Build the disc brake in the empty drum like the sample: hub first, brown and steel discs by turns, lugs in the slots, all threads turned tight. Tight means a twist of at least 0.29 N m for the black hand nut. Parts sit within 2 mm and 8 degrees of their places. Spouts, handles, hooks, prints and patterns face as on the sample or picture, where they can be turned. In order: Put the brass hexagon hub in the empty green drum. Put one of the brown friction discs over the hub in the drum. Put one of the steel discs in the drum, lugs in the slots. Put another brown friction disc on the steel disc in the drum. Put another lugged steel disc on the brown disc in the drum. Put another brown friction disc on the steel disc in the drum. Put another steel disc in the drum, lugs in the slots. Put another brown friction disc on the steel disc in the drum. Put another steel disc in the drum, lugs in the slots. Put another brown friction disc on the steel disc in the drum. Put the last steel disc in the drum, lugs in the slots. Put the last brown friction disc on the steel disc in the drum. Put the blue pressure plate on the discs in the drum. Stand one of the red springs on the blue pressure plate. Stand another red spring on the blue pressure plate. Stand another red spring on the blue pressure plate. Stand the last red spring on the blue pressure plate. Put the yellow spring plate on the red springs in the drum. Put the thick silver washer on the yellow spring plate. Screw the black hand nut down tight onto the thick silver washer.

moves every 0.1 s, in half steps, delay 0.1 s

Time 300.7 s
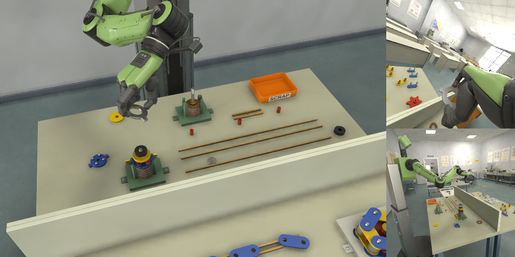C546 R467639394485594470443467425031t516516608i516578608m506544564r490543557e436629474

hold
hold
R509516507500494502500
R519536514502486504500
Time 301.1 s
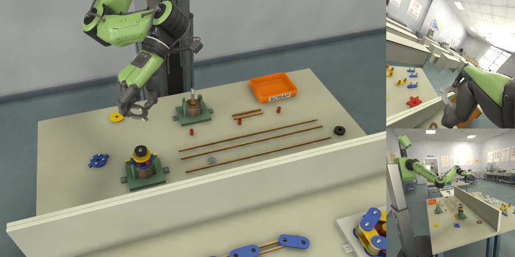C546 R467639394485594470443467425031t516516608i516578608m506544564r490543557e436629474

R528560523505476506500
R533572531505470508500
R536582543507468505500
R539584550507466505500
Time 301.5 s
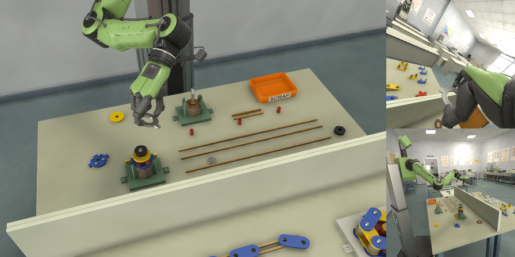C546 R473652399486594470458467415031t516516608i516578608m506544564r490543557e433634478

R538584557508466503500
R536582561508466501500
R533578567510468501500
R529576571510470499500
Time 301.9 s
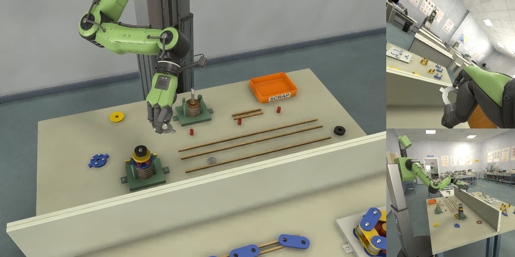C546 R480669411491596472480471406031t516516608i516578608m506544564r490543557e428640487

R526572578510470497500
R524568580512472497500
R523564586512472497500
R519558589512472495500
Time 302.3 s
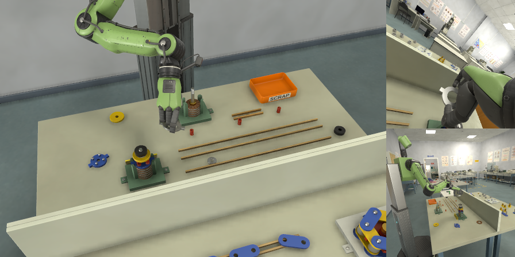C546 R485683427497598478500478402031t516516608i516578608m506544564r490543557e422643498

R515554593512474495500
R514550597513476493500
R512544599513476491500
R510538602513476491500
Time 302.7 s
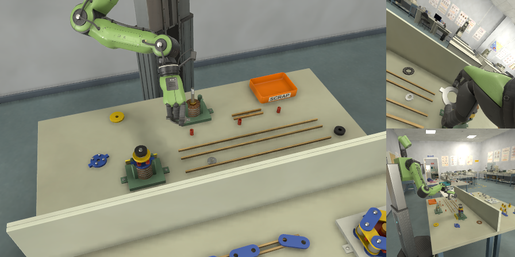C546 R488694446504599486517486403031t516516608i516578608m506544564r490543557e415645508

R506532604513478491500
R505528608513478489500
R501520608513480489500
R498512607513482489500
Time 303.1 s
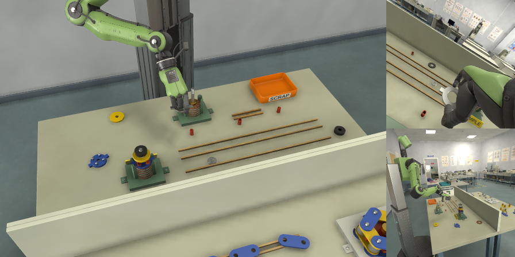C546 R490700467513599496532492406031t516516608i516578608m506544564r490543557e409643520

R498506601513484487500
R497500589511486487500
R497498569509490491500
R497496547505494493500
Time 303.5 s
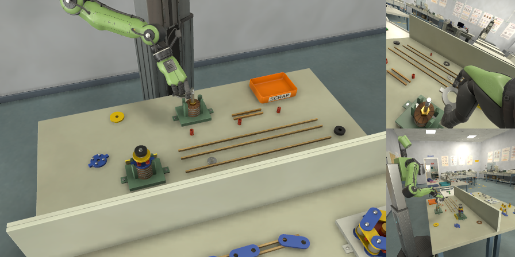C546 R490701486521598506542497409031t516516608i516578608m506544564r490543557e403639532

R496498524504496496500
hold
hold
R500498500
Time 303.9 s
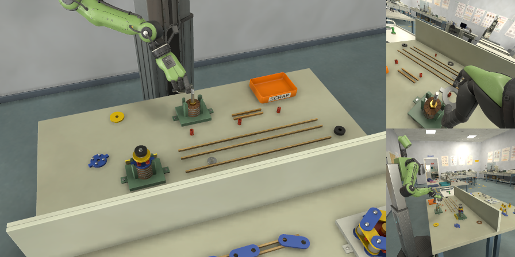C546 R490701491523597509544498410031t516516608i516578608m506544564r490543557e400636535

hold
hold
hold
R517502508500506502500
R534506515500510502500
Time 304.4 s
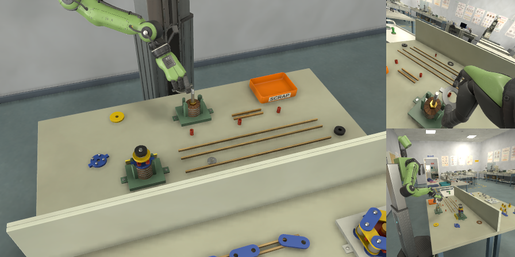C546 R490701491523597509544498410031t516516608i516578608m506544564r490543557e400636535

R546510522502510502500
R542518520502506502500
R527534513504504500500
R508550503
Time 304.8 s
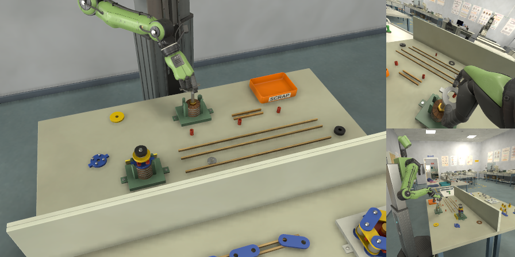C546 R497703494522597508538499408031t516516608i516578608m506544564r490543557e413649550

R498556500
R498552500500500498500
R500536502
R502524500
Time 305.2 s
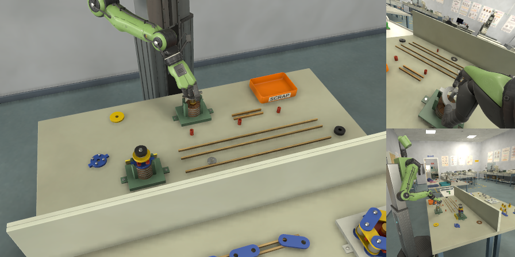C546 R498714495523597509537500407031t516516608i516578608m506544564r490543557e418652555

R502516500
R500516498
R500516500
R500516500
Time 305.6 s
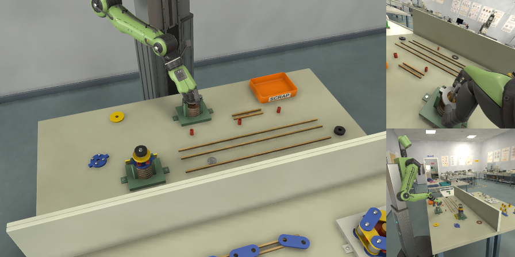C546 R499718495524597509537500407031t516516608i516578608m506544564r490543557e420653556

R500514500
R500514500
hold
hold
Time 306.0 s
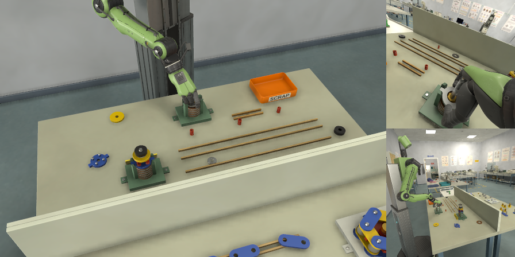C546 R498721495524597509537500407031t516516608i516578608m506544564r490543557e421654557

R500500500
hold
Rt500503500i501496499
R500498500t500501500i500499500
R500494500t500499501i500501501
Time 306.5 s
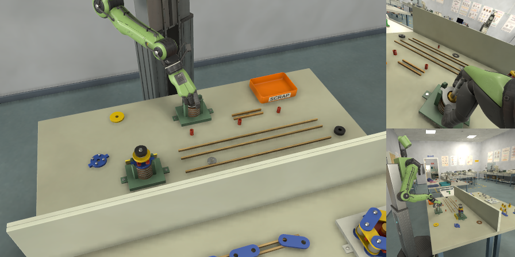C546 R498722495524597509537500407031t516516608i516578608m506544564r490543557e421654557

R500492500t499498503i499502504
R500492500t499496505i499504505
R500494500
R500492500t500499502
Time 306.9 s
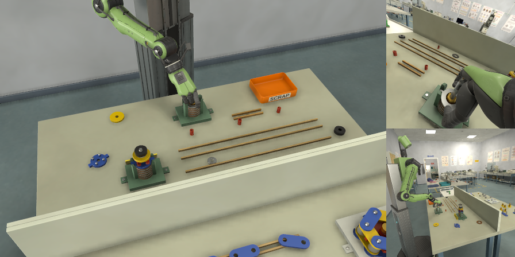C546 R498720495524597509537500407034t515513611i515581612m506544564r490543557e421654556

R500476500
R500454500
R500428500500502500500
R502414496t500499500m500499505r500498504
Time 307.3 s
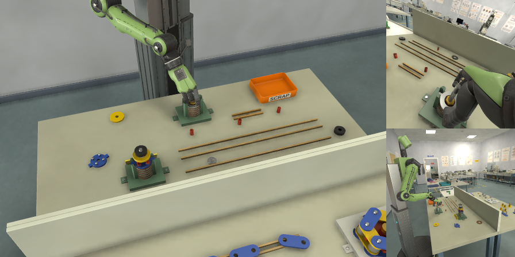C546 R498715495523597509537500407036t515512613i515582614m506544564r490543557e419653555

R500418476500508504500m500500506r500499505
R499436452501514508500m500500506r500499505
R499474424499520510500m500500505r500499505
R497510404499524512500m500500504r500499504
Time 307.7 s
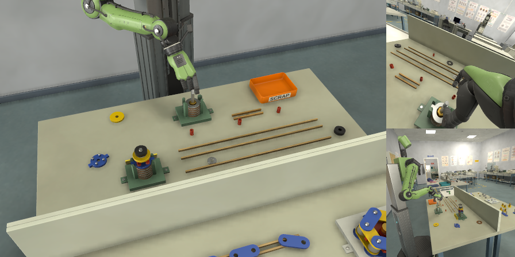C546 R498699490522597508532501405037t515512613i515582614m506544570r490542561e414651546

R492524394499528512500m500500503r500499503
R491520392497528512500
R487510391497528510500r500500501
R485502389495530511500
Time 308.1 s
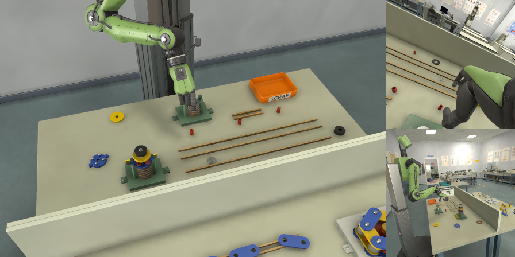C546 R497703470515599504514502401037t515511613i515582614m506544574r490540565e421656530

R483494389495532509500
R481488391495532507500
R478480396495532507500
R476474396495534507500
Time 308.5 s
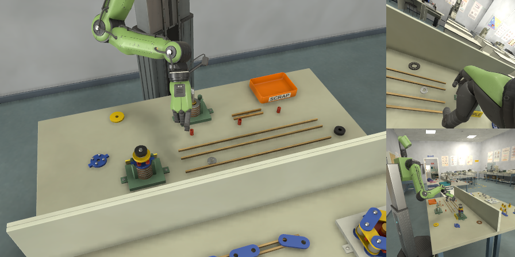C546 R494702448509600499492500400037t515511613i515582614m506544574r490540566e429657515

R472468398494536505500
R470462400494536503500
R467456407492536503500
R465452411494536501500
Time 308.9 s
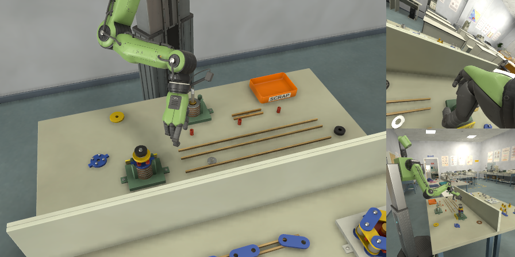C546 R488697427505600494468496405037t515511613i515582614m506544574r490540566e436655501

R462450417494536501500
R460446424494538499500
R459444430494538499500
R460444436494536497500
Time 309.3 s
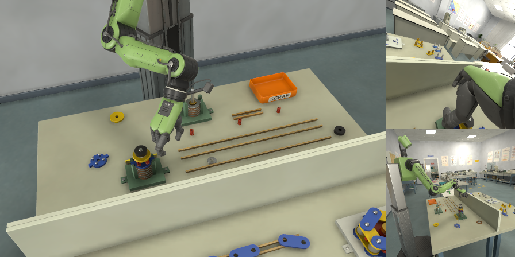C546 R481687409503599489444492417037t515511613i515582614m506544574r490540566e442649489

R460446444494534497500
R463450455496530496500
R471462471498522498500
R480474480498514498500
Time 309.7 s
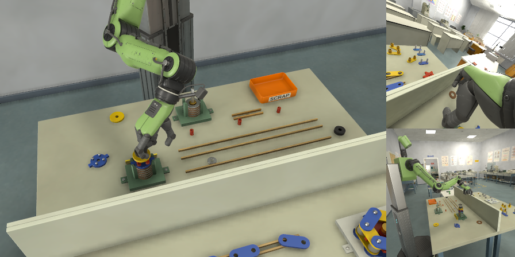C546 R474676397502599485426491433037t515511613i515582614m506544574r490540566e446643480

R489488491498508500500
hold
R498498502
hold
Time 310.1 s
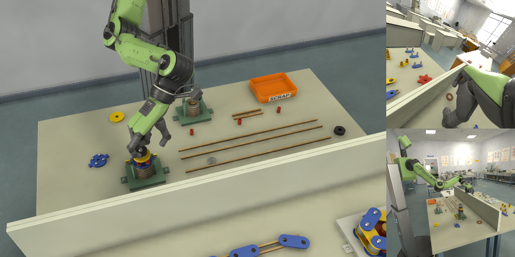C546 R471673395502599484421491439037t515511613i515582614m506544574r490540566e447641478

R500500500500500500500 B500500499
B500500488
B500500471
R498500502 B500500456
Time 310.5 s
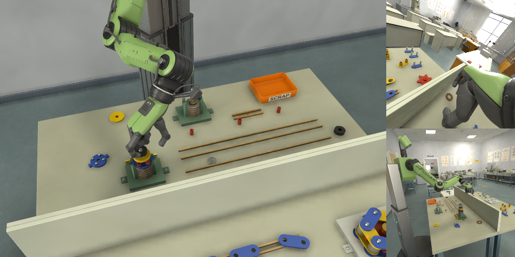C546 R469673395502599484421491440037t515511613i515582614m506544574r490540566e446641478

B500500453
B500500464
B500500483
R506498499
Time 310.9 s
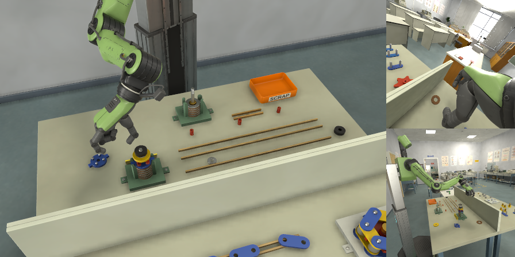C546 R446673398500599483414491450037t515511613i515582614m506544574r490540566e434641484

hold
hold
hold
hold
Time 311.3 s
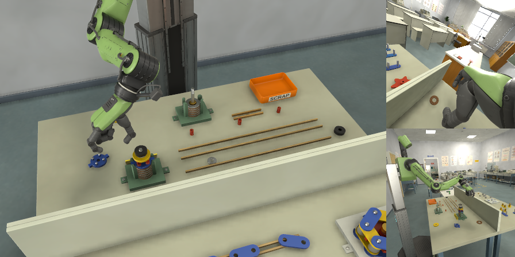C546 R447673398500599483414491450037t515511613i515582614m506544574r490540566e433641484

R500500500
hold
hold
hold
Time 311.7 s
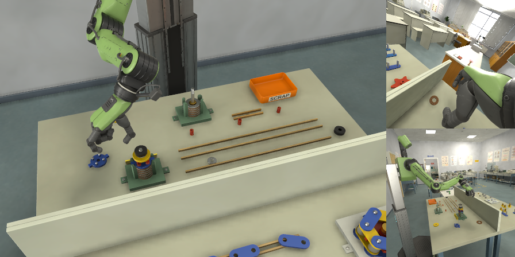C546 R447673398500599483414491450037t515511613i515582614m506544574r490540566e433641484

hold
R500502500
R500510500e500510500
R500522500e500524500
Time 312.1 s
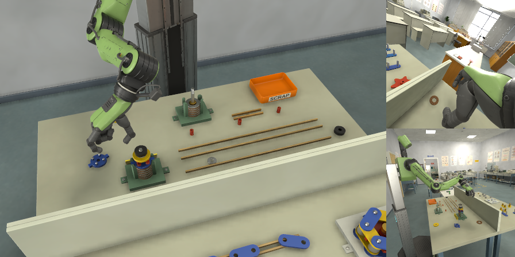C546 R446673398500599483414491450037t515511613i515582614m506544574r490540566e433641484

R500534500e500536500
R500542500e500542500
R502552500e500546502
R502554500e500548502
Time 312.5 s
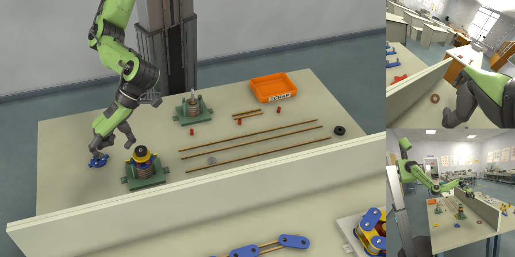C546 R446679398500599483414491450037t515511613i515582614m506544574r490540566e433647484

R502550500e500548502
R500548500e500548500
R500548500e500548500
R500546500e500546500
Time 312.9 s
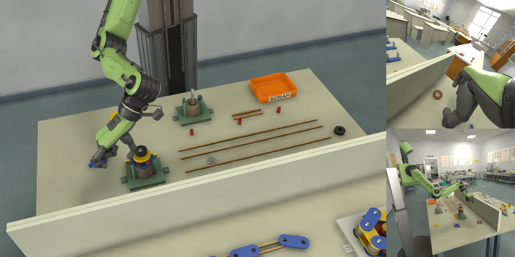C546 R446690398500599484414492450037t515511613i515582614m506544574r490540566e433657484

R502546500e500546500
R502548500e500548500
R502548500e500548500
R502546500e500546500
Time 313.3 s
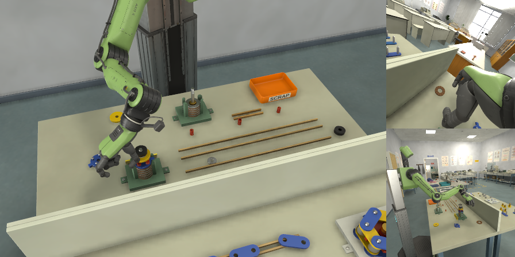C546 R446700398500599484414492450037t515511613i515582614m506544574r490540566e433667484

R500548500e500546500
R500546500e500546500
R500548500e500548500
R502546500e500546500
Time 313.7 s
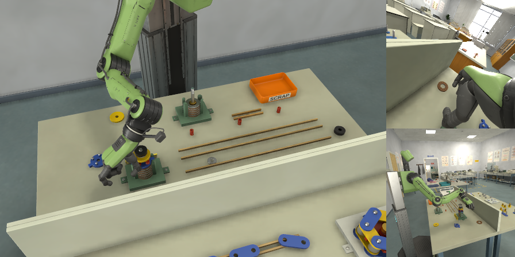C546 R446710398500599484414492450037t515511613i515582614m506544574r490540566e433677484

R502546500e500546500
R502546500e500546500
R500542500e500546500
R500532500e500542498
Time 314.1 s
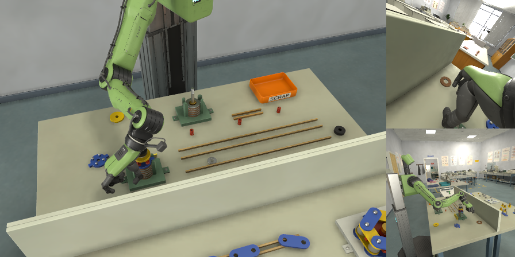C546 R447720398500599484414492450037t515511613i515582614m506544574r490540566e433687484

R500520500e500528498
R500510502
hold
hold
